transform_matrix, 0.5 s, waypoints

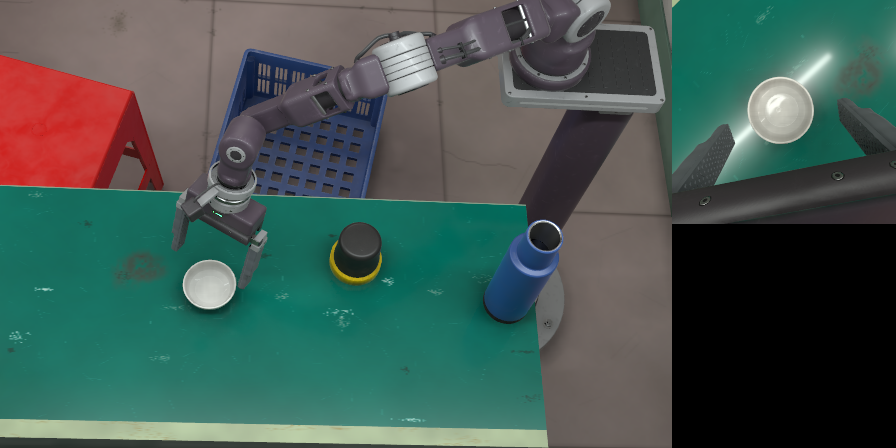R 631 305 86, 16 26 -95, 87 -50 0, 110. Camera 585 1023 1658, -8 -45 -89, -100 1 9
matrix: 0.474 0.866 0.156 0.631 0.825 -0.499 0.265 0.305 0.308 0.003 -0.952 0.086; gripper: 0.110

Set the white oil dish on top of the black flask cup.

matrix: 0.469 0.866 0.172 0.631 0.813 -0.499 0.298 0.317 0.344 0.000 -0.939 0.076
